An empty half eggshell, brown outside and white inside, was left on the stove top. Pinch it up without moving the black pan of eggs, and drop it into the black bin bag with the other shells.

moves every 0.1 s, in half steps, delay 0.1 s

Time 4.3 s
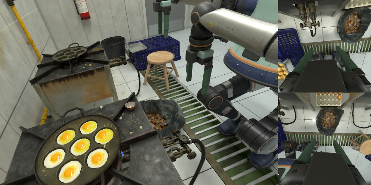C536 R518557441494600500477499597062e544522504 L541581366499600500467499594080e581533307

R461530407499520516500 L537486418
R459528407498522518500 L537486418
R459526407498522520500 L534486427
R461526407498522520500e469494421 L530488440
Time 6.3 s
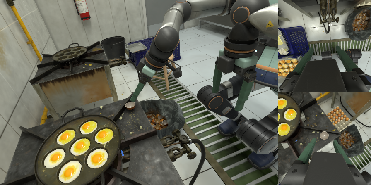C536 R484584370452587514536505593062e536530429 L553576342499600500467500594080e600533290

R485526499503500499496
R478544503505500497500
R471552505507500498497
R473550506
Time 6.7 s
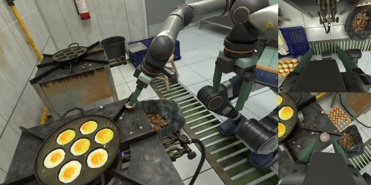C536 R479593371453587517536501593055e539535424 L553576342499600500467500594080e600533290

R479542506502500501497
R483530507
R488522505500500500497
hold
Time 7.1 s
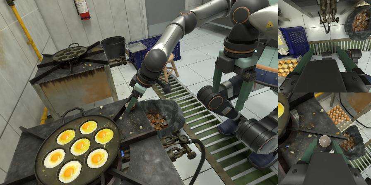C536 R475600372453587518536500593049e541539421 L553576342499600500467500594080e599533290

R498504499500500500497
R500500500
R500500500500500500497
hold
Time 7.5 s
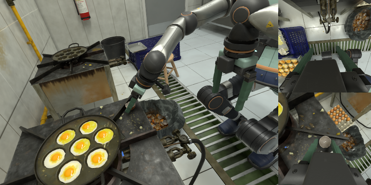C536 R475600372453587518536500593043e541539421 L553576342499600500467500594080e599533290

R500500500500500500497
hold
hold
R500500500
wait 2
R507490498
